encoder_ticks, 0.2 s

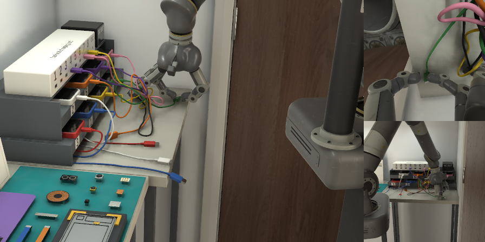R joints -40 31 6 108 -33 42 -13, 488 354 864, 21 -4 -98, 42 90 5, 13, tips 0 -20 157, 30 123 159, 0 16 159, -30 123 159. Torso joints 708. Base. Camera -944 607 1415, 90 -17 -39, -17 -99 4
1597,2402,2116,3278,1667,2528,1899,13,0,-20,157,30,123,159,0,16,159,-30,123,159,708,0,0,2048

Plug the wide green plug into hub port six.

1597,2402,2116,3279,1667,2527,1899,0,0,-16,155,30,122,159,0,10,156,-30,122,159,708,0,0,2048
